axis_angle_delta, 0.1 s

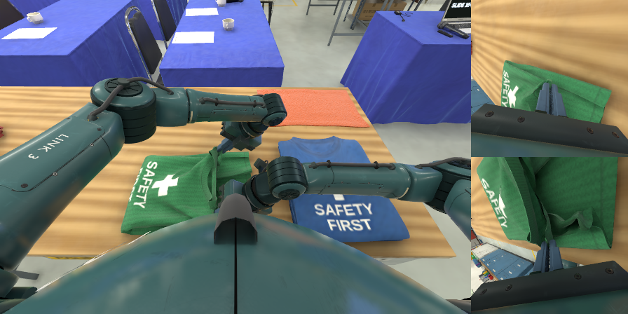R 281 36 860, 0 60 -80, 1 -80 -60, 4. L 491 41 863, 10 61 -79, -1 -79 -61, 4. Base. Head 0 52. Camera 105 0 1314, 62 0 -79, 0 -100 0

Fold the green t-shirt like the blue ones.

right position: -0.2 -1.3 -1.4; rotation: 1.00 0.00 0.00 6.5; gripper: 0.4
left position: 0.1 -1.4 -1.4; rotation: 0.82 -0.44 -0.37 6.7; gripper: 0.2
base: 0.0 0.0 0.0
head: 0.1 0.0
